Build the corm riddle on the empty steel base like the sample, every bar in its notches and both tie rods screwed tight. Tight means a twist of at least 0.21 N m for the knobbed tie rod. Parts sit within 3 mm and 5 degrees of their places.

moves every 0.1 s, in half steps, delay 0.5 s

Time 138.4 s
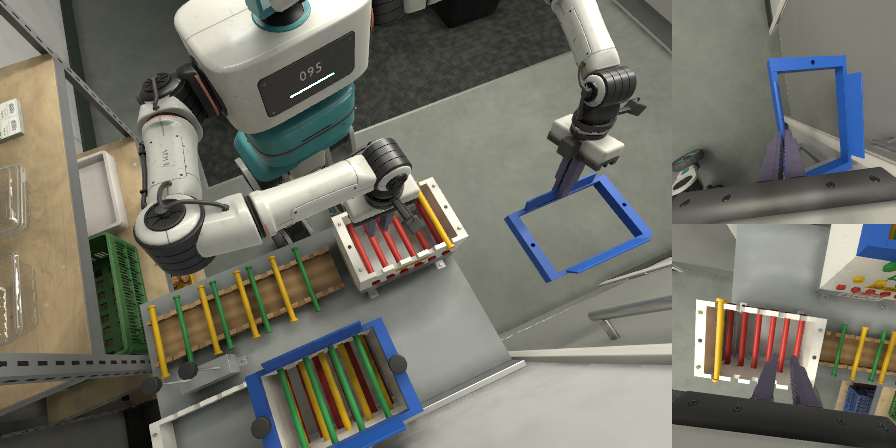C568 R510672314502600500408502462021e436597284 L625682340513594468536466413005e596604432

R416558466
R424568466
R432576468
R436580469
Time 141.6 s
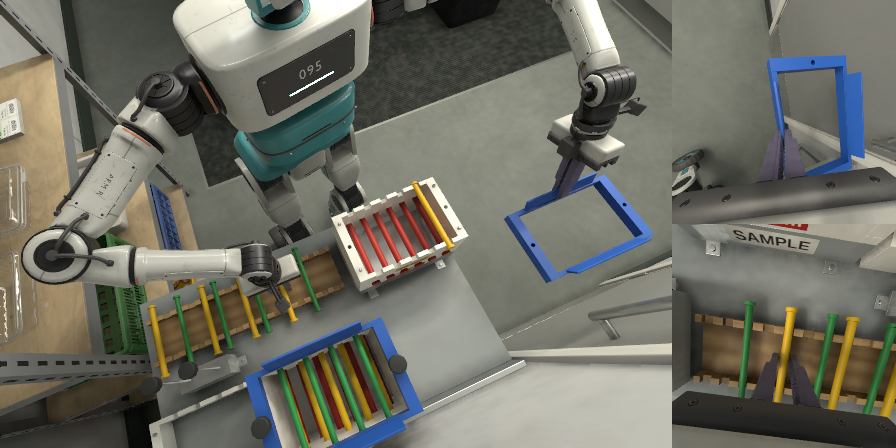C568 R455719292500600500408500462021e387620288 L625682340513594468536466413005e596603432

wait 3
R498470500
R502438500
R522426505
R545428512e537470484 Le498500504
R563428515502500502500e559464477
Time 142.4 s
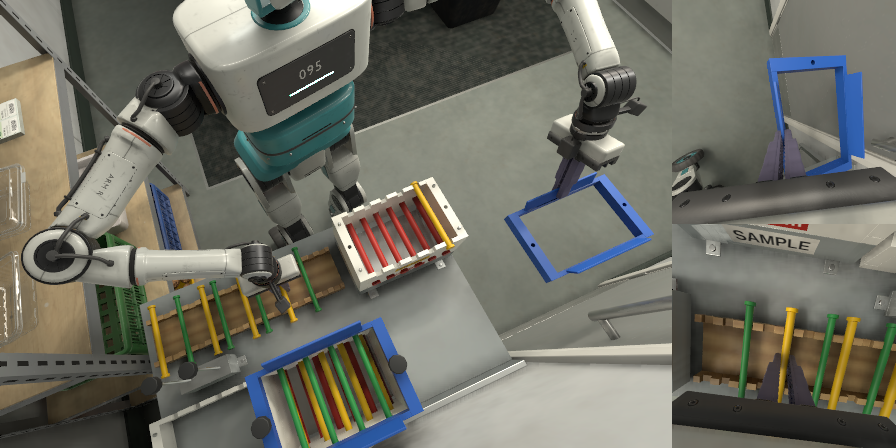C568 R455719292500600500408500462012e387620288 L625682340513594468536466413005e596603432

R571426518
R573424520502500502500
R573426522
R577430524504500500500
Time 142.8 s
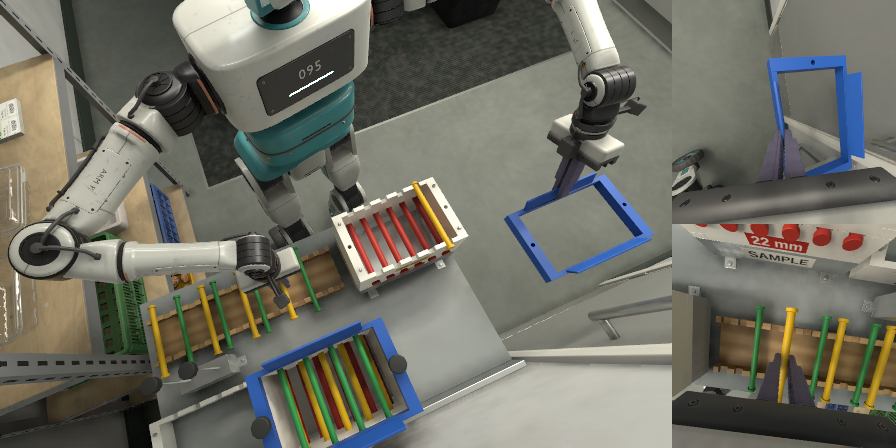C568 R460705293501600500408500462012e389614287 L625682340513594468536466413005e596603432

R579434526
R582440530504500500500
R586446536e590466505
R588458541502500500500e595470511 Le502504500
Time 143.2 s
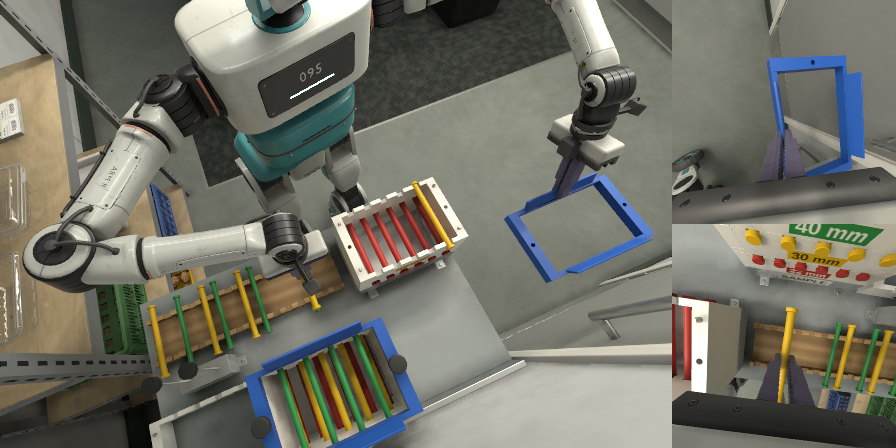C568 R477688298499600501408499462012e405607282 L625681340513594468536466413005e596603432

R591472545502500500500e595482517
R593488549e597496523
R593498551502500500500e598502529
R595508549504500498500e596508535
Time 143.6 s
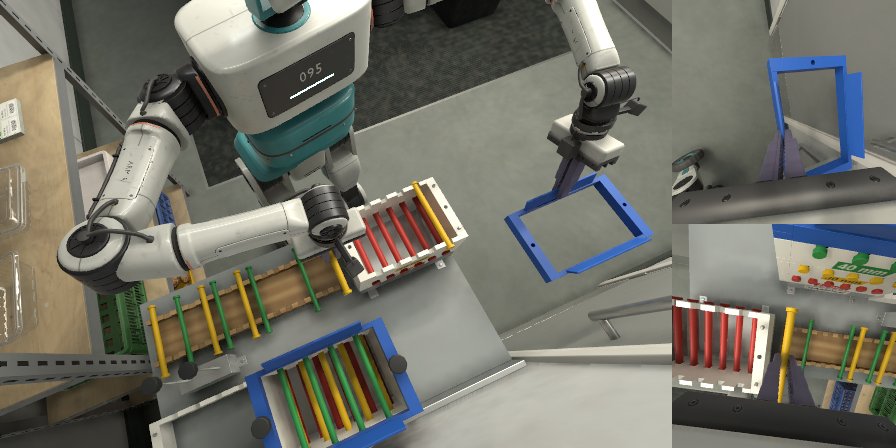C568 R495674305498600504408500462012e424600282 L625681340513594468536466413005e596603432

R596516543e592512541
R590524537502500498500
R580526532
R551526521
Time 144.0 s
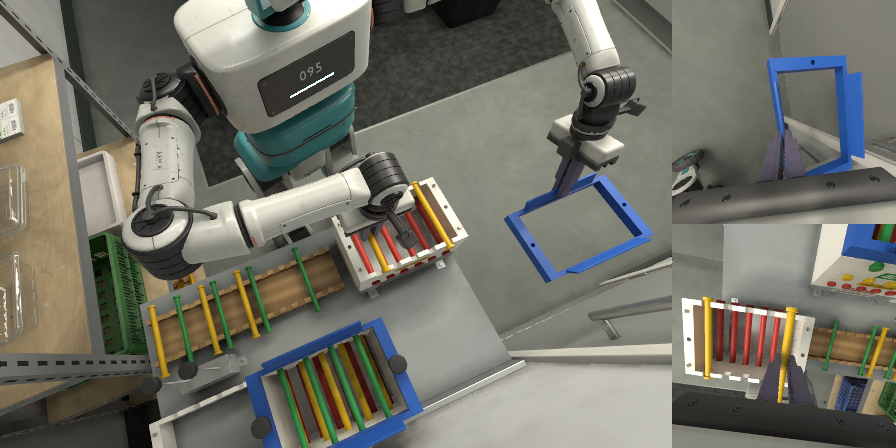C568 R513670314497600505408499462012e441597286 L625682340513594469536466413005e596603432

R524524509500500498500
R508516500
R502510498
hold
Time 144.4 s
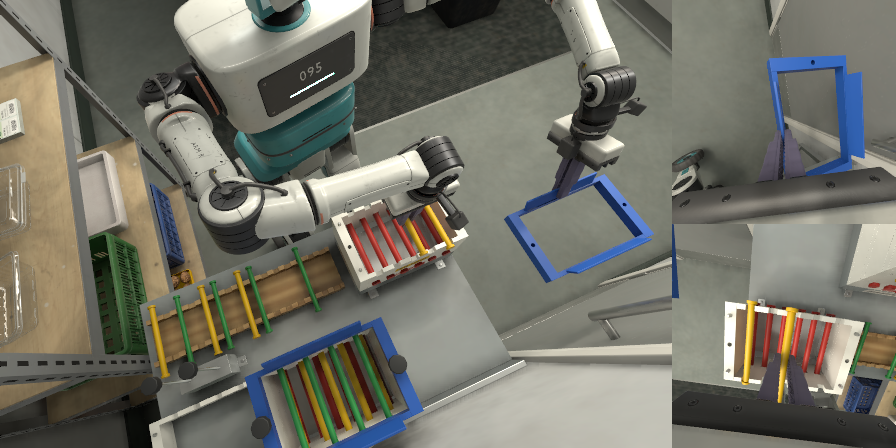C568 R536675324497600508408500462012e466601297 L625682340513594468536466413005e596603432

R498502500
R498500500
hold
R500502500
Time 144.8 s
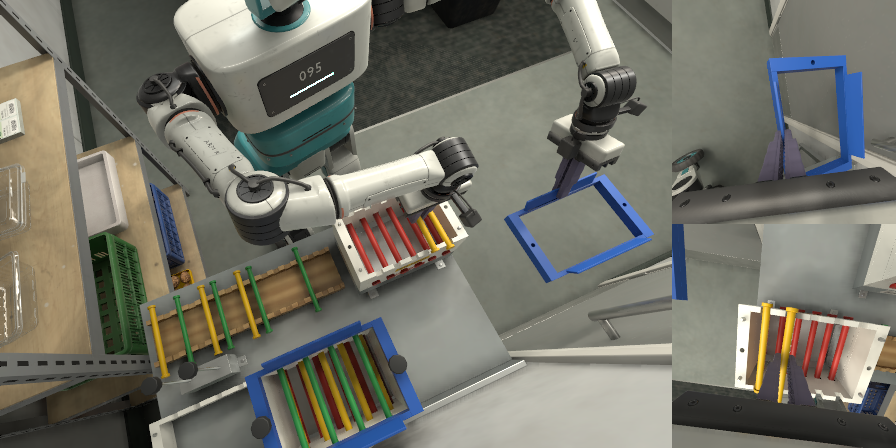C568 R539679326498600508408501462012e469604299 L625681340513594468536466413005e596603432

R500512496
R498524494
R498522498
R496514504
R496512504496500498500
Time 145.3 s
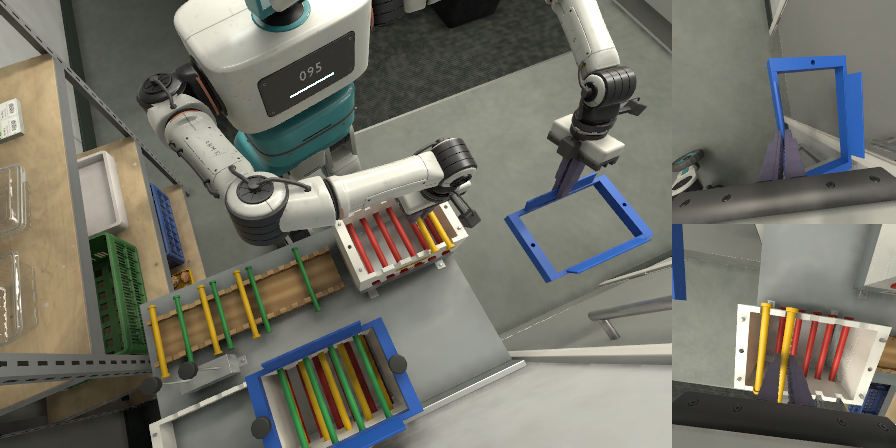C568 R539679326498600508408501462012e469604299 L625682340513594468536466413005e596603432

R498514500492500496500
R498512498490502497500
R498510498492502498510
R498506498496500500509
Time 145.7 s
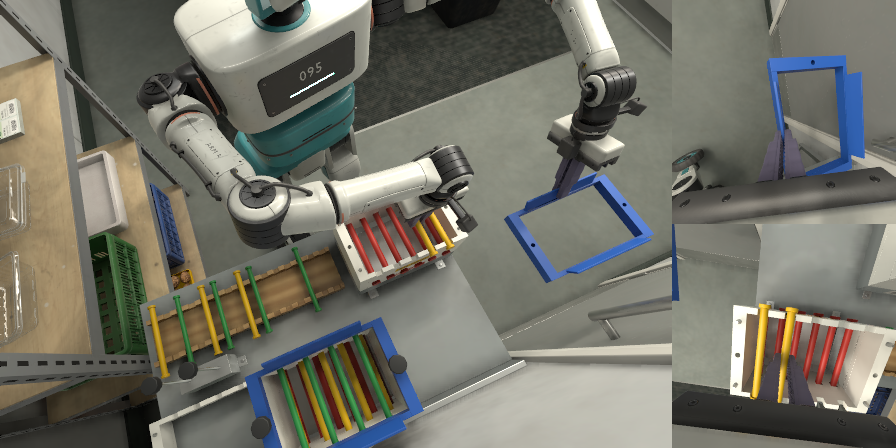C568 R539683325498600507408501461012e469606298 L625682340513594468536466413005e596603432

R498502498
hold
hold
hold
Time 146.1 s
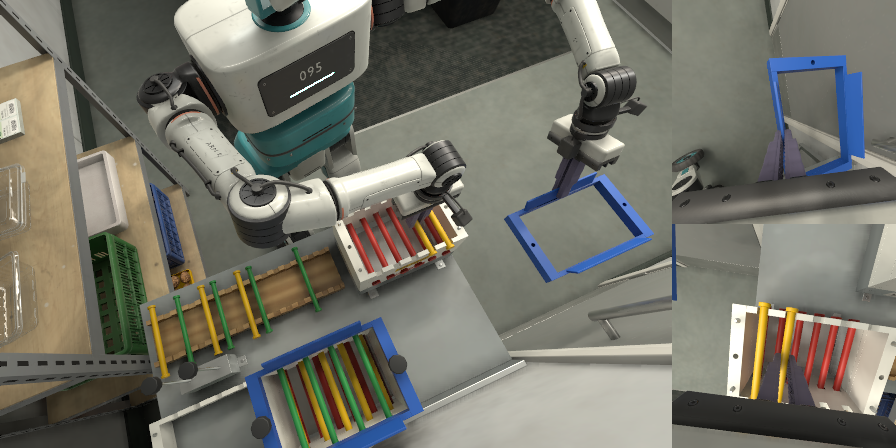C568 R539686325501600501408501462012e469605299 L625682340513594468536466413005e596603432

hold
hold
R500470500
R496442498
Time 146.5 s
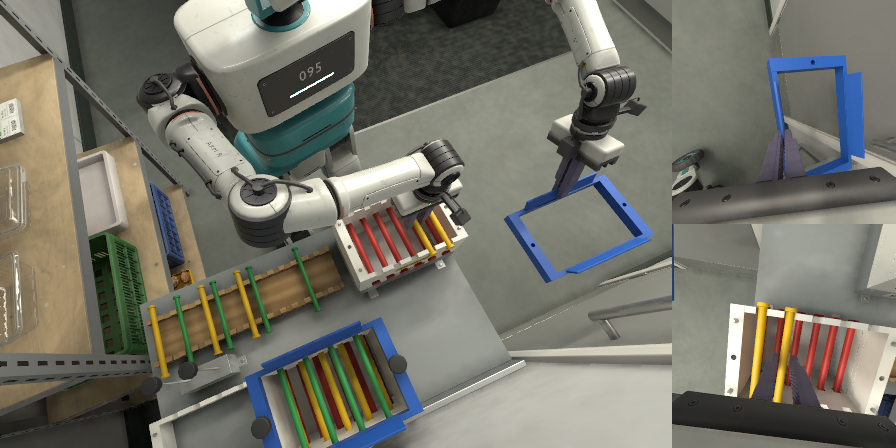C568 R539686325500600501408501462021e469606299 L625682340513594468536466413005e596603432

R482444495498500500500
R461460488
R437464477500500502500
R414466468500500504500
R404474467498500504500e416472462
R400484467498500504500
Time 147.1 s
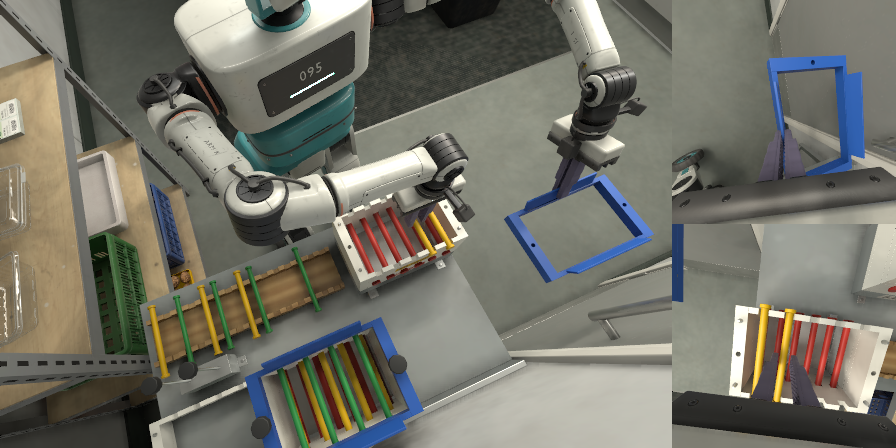C568 R538678325500600500408501462021e467601298 L625682340513594468536466413005e596603432

R398498465498500506500
R398510463498500506500
R400522461498500506500
R404528459498500508500e417510484
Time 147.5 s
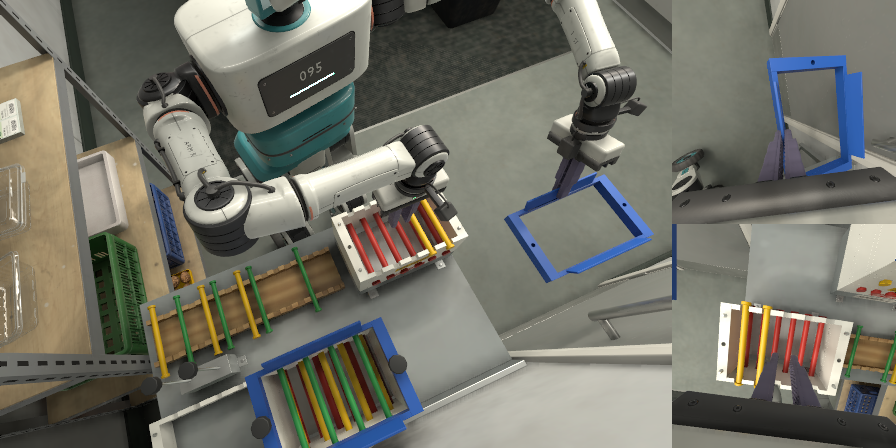C568 R523671319499600499408499462021e451595290 L625682340513594468536466413005e596603432

R407534455498500508500e419512490
R411536453498500506500
R413540451498500506500
R415542450498500506500
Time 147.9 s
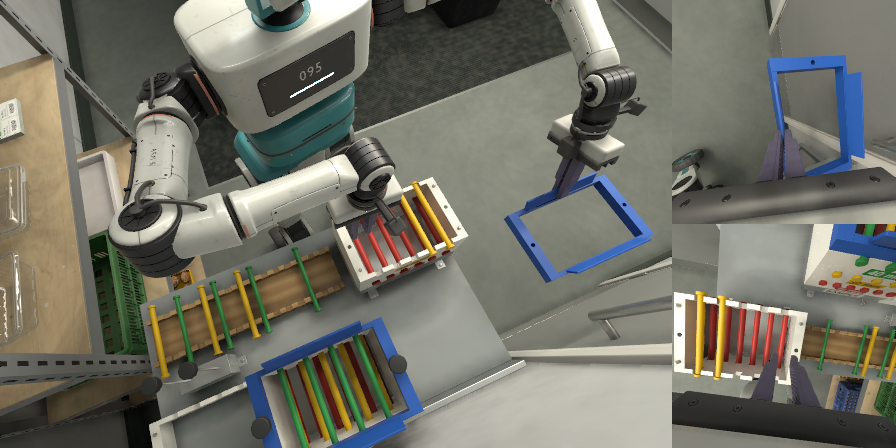C568 R500671312497600498408496462021e431596284 L625682340513594468536466413005e596603432

R415544452496500506500
R416548456496500506500
R416554462498500506500e431522518
R416556468498500504500
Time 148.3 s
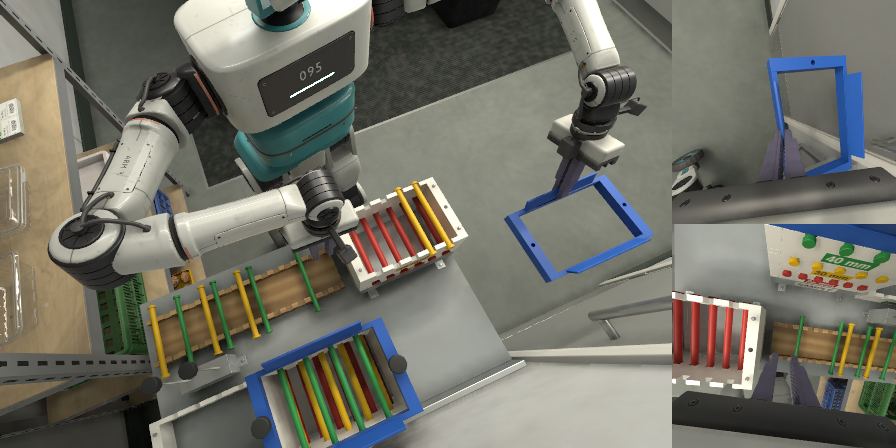C568 R480679301492600497408492462021e412600282 L625682340513594468536466413005e596603432

R417556474498500504500
R415556476498500504500
R421556480498500504500
R433552484
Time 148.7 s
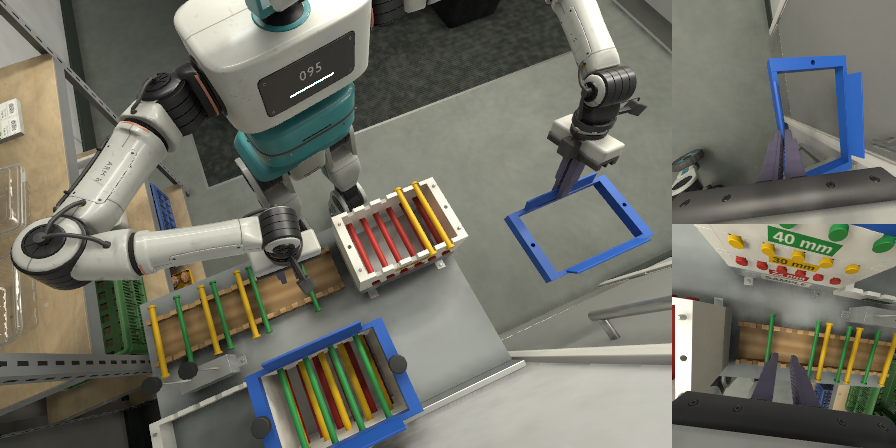C568 R461689291488599495408487462021e394606285 L625682340513594468536466413005e596604432

R453540486498500502500
R474526493498500502500
R490514497
R496508498
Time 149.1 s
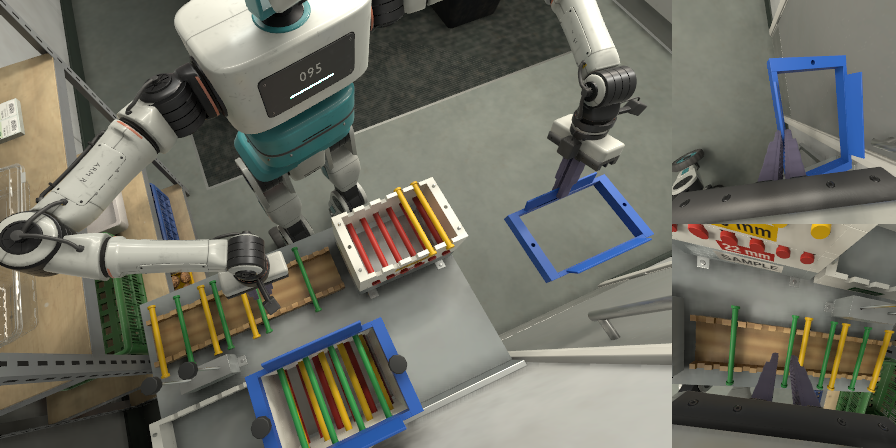C568 R442702285486599494409485462021e379613292 L625681340513594468536466413005e596604432

hold
hold
R500500500
hold
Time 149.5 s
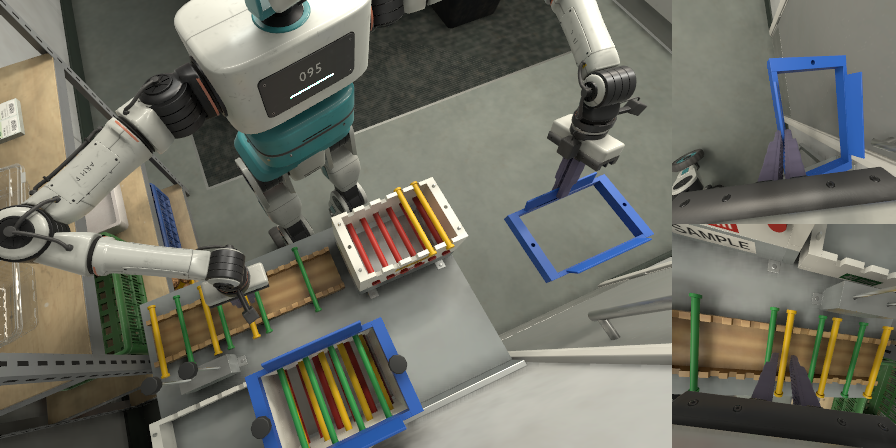C568 R433710283484599494409483462021e374616295 L625681340513594468536466413005e596604432

R500504500
R496524498
R490542497
R492538498
R496524498
R498512500
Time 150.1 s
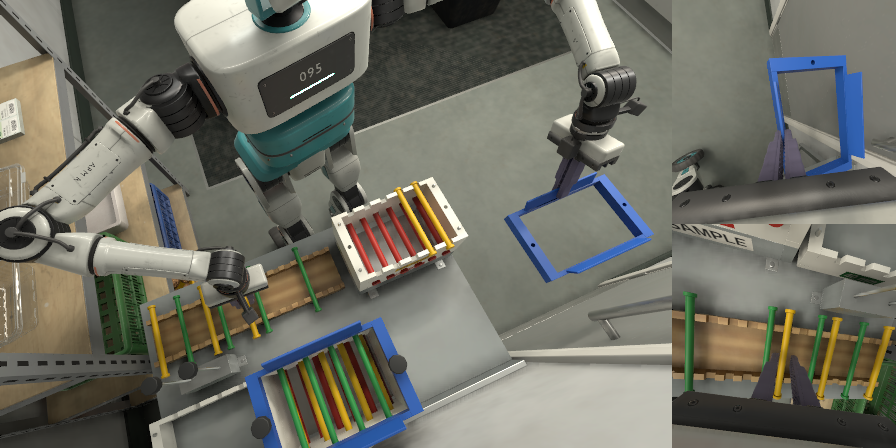C568 R433711283484599493409483462021e374616295 L625682340513594468536466413005e596604432

hold
hold
R500500500500500500479
hold
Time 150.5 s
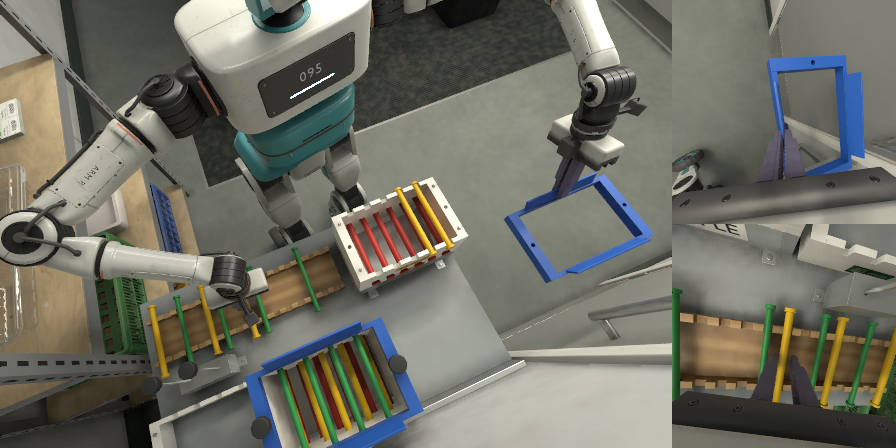C568 R432718282484599494409483462021e376618294 L625682340513594468536466413005e596604432

hold
hold
hold
hold
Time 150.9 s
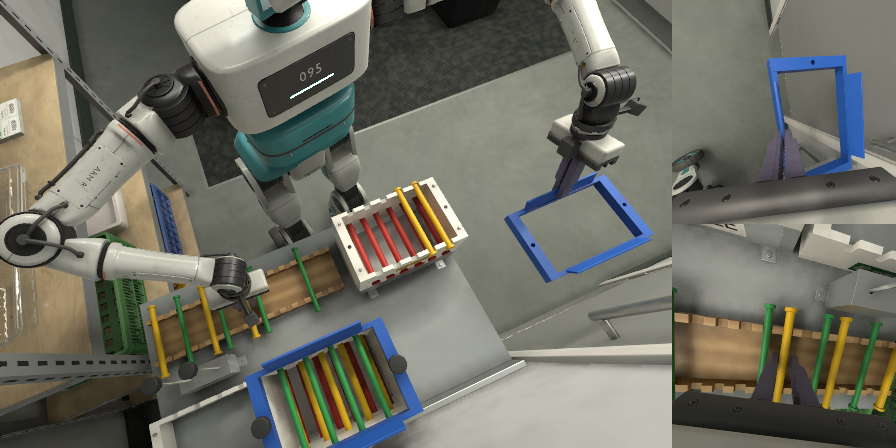C568 R431719282484599493409483462021e376618294 L625682340513594468536466413005e596604432

R500470500
R504440502
R522430509
R545434518502500500500
R565436523504500498500
R576436528
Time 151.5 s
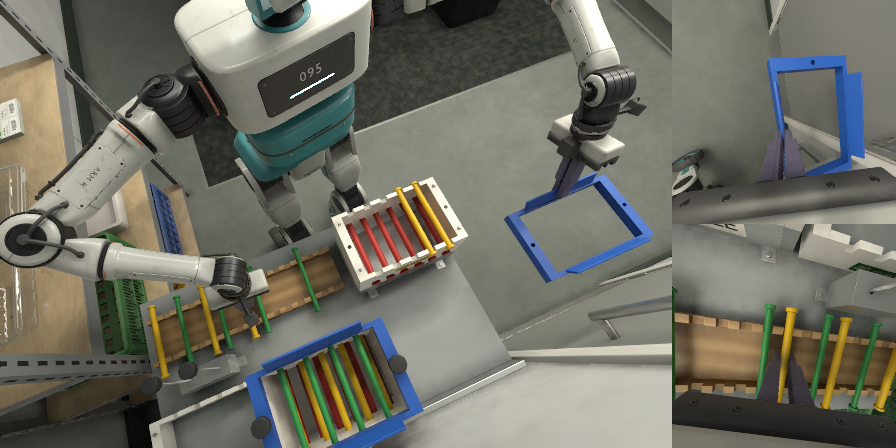C568 R431719282484598494409483462012e375618295 L625682340513594468536466413005e596604432

R582436528504500498500
R584438528504500496500
R588444527504500496500
R590450527506500496500
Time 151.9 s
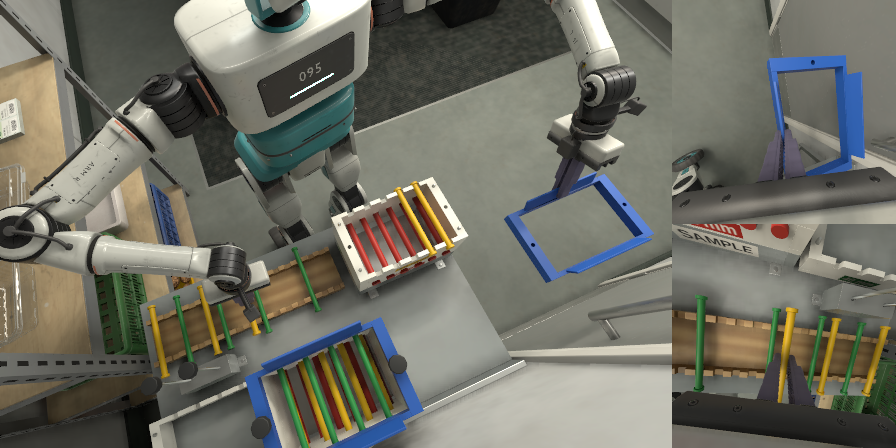C568 R439704285485599494409484462012e379614292 L625682340513594468536466413005e596604432

R592452527506500496500
R594454529506500496500e585470487
R596460531504500494500
R596464533504500494500
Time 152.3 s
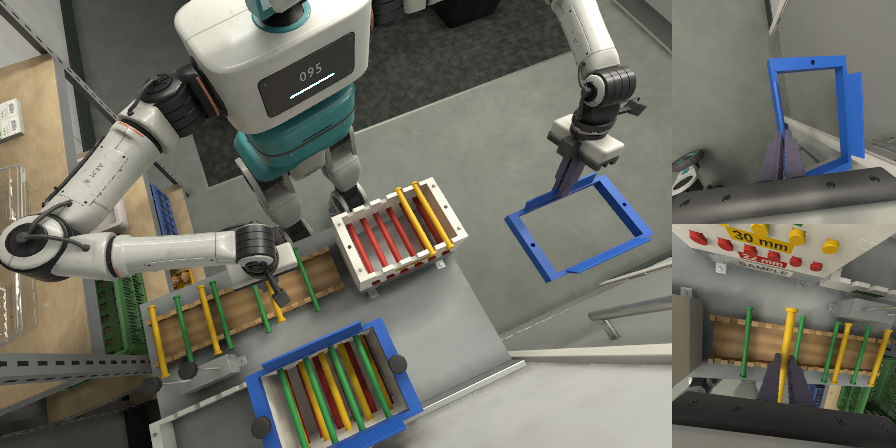C568 R457689291487599496409487461012e395608285 L625682340513594468536466413005e596604432

R596468535506500494500
R596474537506500494500
R596480543504500496500
R595486547504500496500e591490521
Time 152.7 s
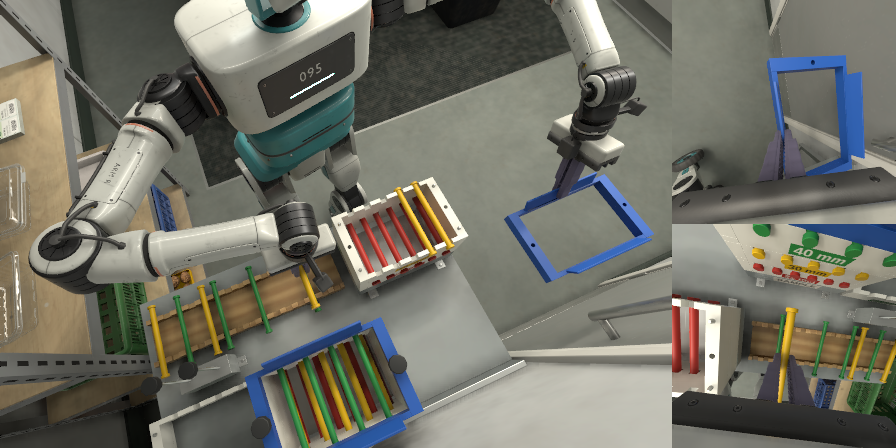C568 R478679297489599501408491461012e414602282 L625681340513594468536466413005e596604432

R593496553504500494500e585494526
R587506555
R581518548502500496500
R572528536502500496500
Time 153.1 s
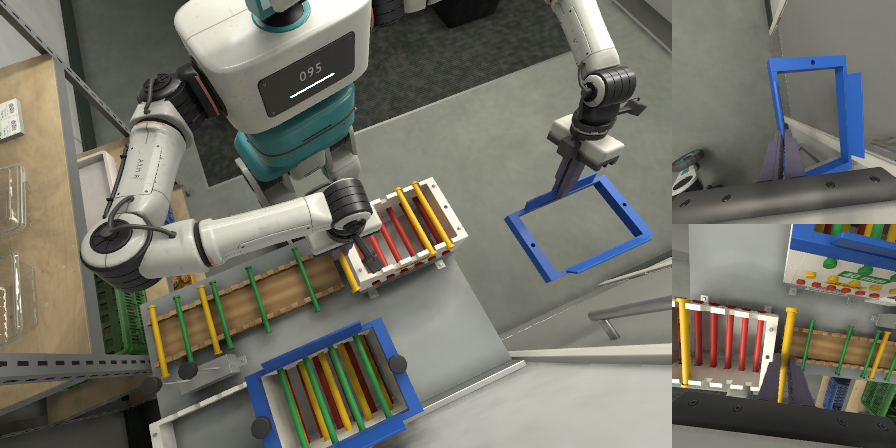C568 R500672305493600504408495461012e435600284 L625682340513594469536466413005e596604432

R547530520502500496500
R522524507
R506516502
R500510498
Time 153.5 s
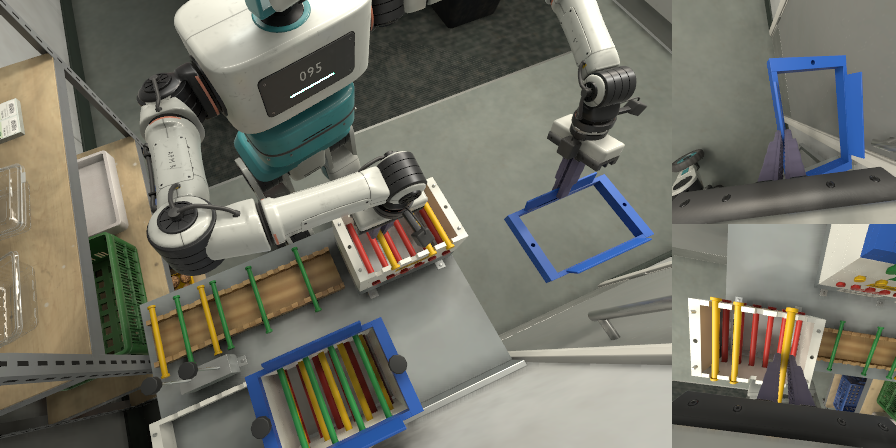C568 R520672317495600506408498461012e454600290 L625682340513594468536466413005e596604432

hold
hold
hold
R500512496502500500500
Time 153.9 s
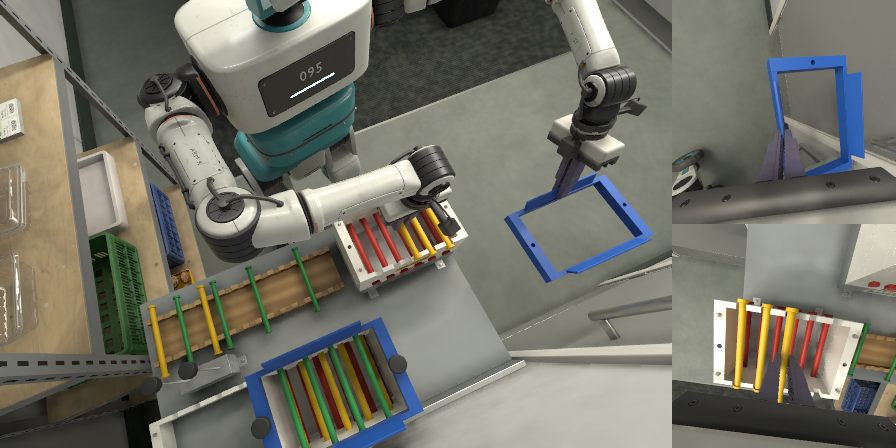C568 R529678321497600508408500461012e460604293 L625682340513594468536466413005e596604432

R498524494
R498524498500502500500
R498516504498502498500
R496512504494500498500
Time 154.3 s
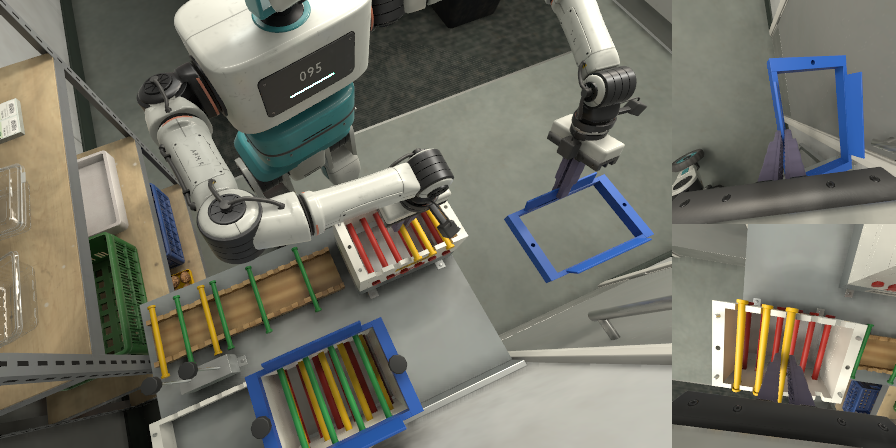C568 R529679321497600507408500461012e460604293 L625682340513594468536466413005e596604432

R498512500492500496500
R498510498490500497500
R500508496492500496510
R498506498494500498509
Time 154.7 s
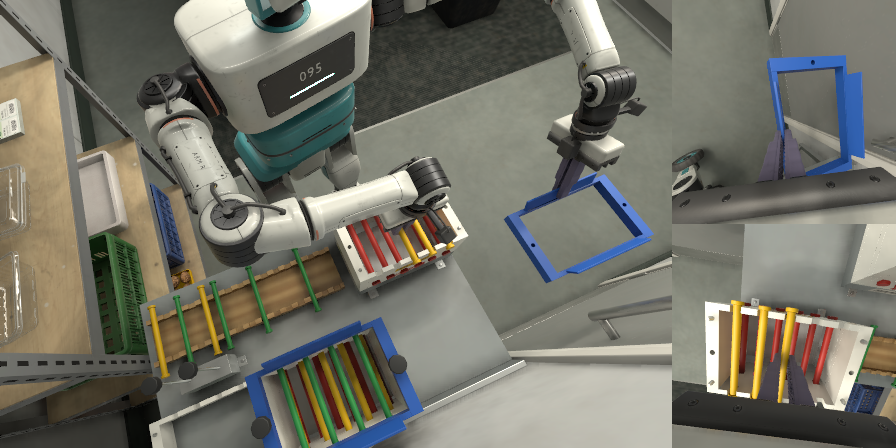C568 R529684321497600508408501461012e460607292 L625682340513594468536466413005e596604432

hold
hold
hold
hold
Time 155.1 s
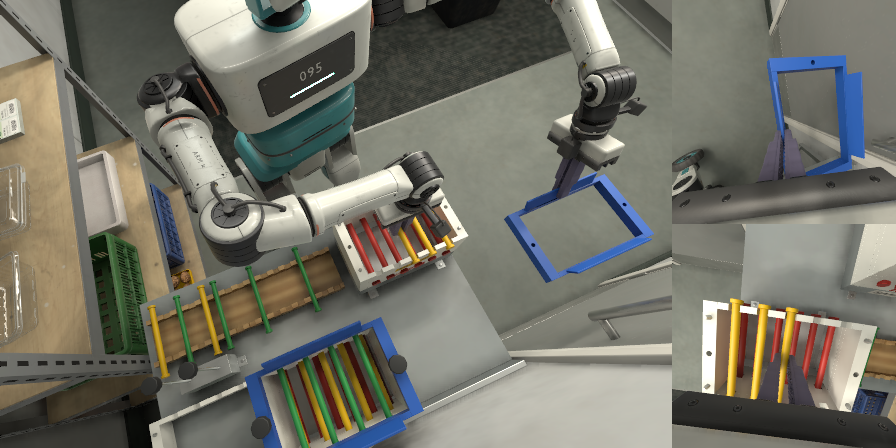C568 R529686321500600501408501462012e460606292 L625682340513594468536466413005e596604432

R500500500
hold
hold
R500470500
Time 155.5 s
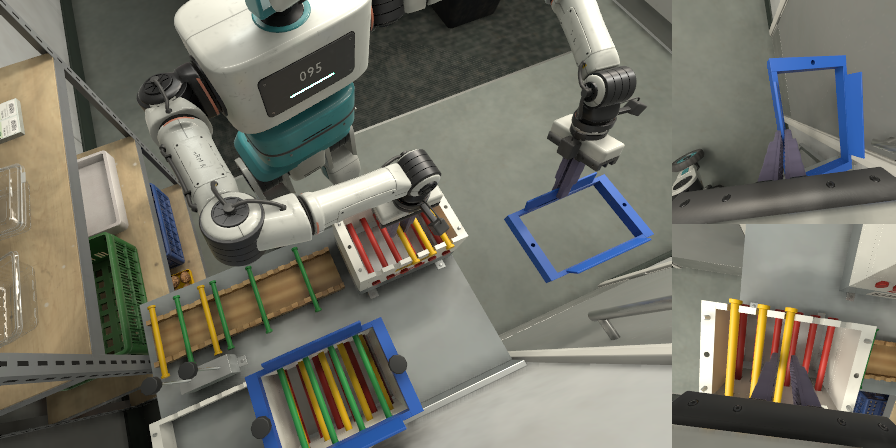C568 R529686321500600500408500462021e460606292 L625682340513594468536466413005e596604432

R496444498
R482450493500500502500
R465468484e471474489
R438476473498500504500
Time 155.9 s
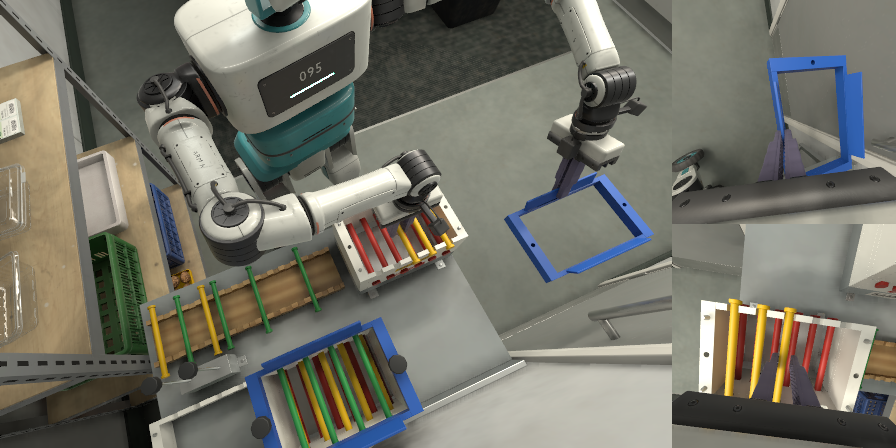C568 R529686320500600500408500462021e460606292 L625682340513594468536466413005e596604432

R412476469498500506500
R402478467498500506500
R400484465496500506500
R400496463496500508500
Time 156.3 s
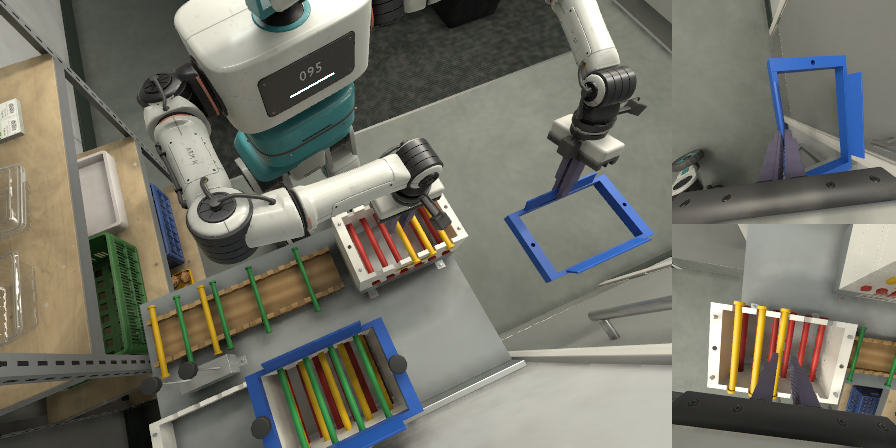C568 R525677319500600500408500462021e456600291 L625682340513594468536466413005e596604432

R400508461497500510500
R404520459497500510500e419508488
R408530459497500510500e426508494
R410540459497500510500
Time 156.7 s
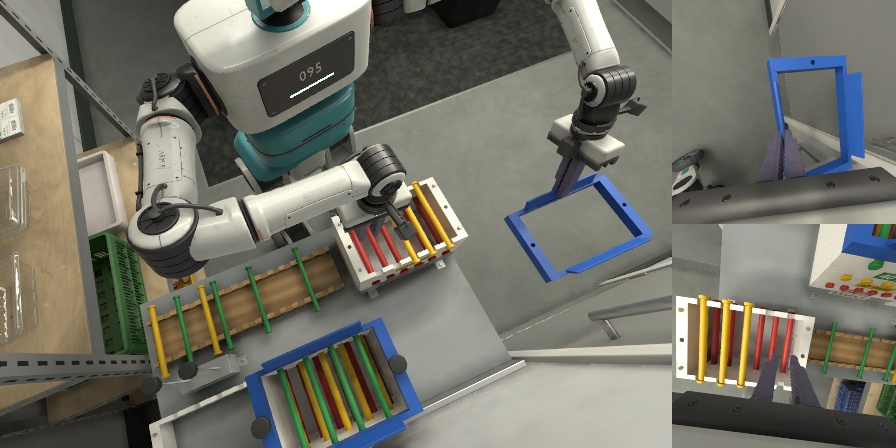C568 R505672311496600498408496462021e438597285 L625682340513594468536466413005e596604432

R412542461497500510500
R412542461497500510500
R410540459497500510500
R408536461497500510500
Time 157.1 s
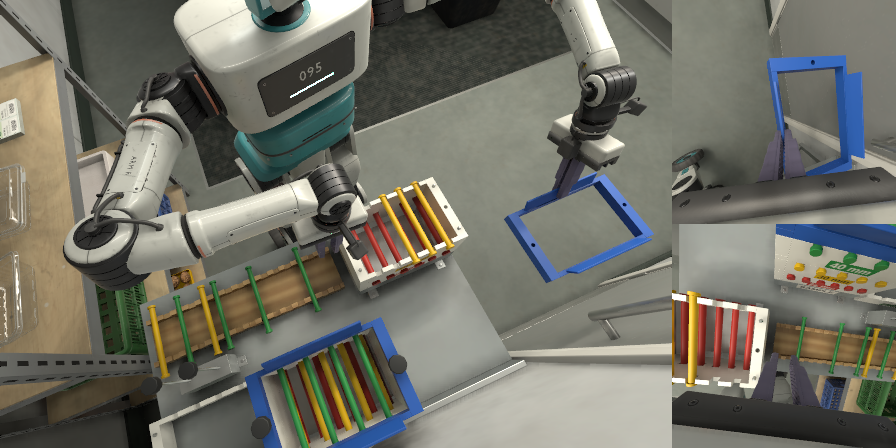C568 R483676302490599495408489462021e419598282 L625681340513594468536466413005e596603432

R406532461495500510500e429512520
R406530463495500510500
R406526463496500508500
R406532465496500508500
